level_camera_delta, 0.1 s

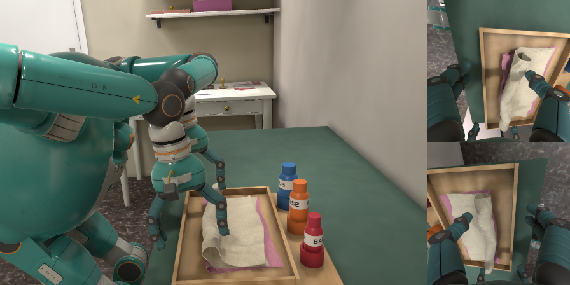R -54 345 540, 14 99 -1, -99 14 -1, 94, tips 0 -56 146, 12 55 147, -12 55 147. L -54 347 728, 13 99 0, 99 -13 0, 94, tips 0 57 146, 12 -55 147, -12 -55 147. Base. Camera 1196, -1 32 95, 100 4 0

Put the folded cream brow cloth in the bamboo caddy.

R492478500500501504505t500498500i500502500m500502500 L492476500500500504505t500502500i500497499m500497500 B500500500
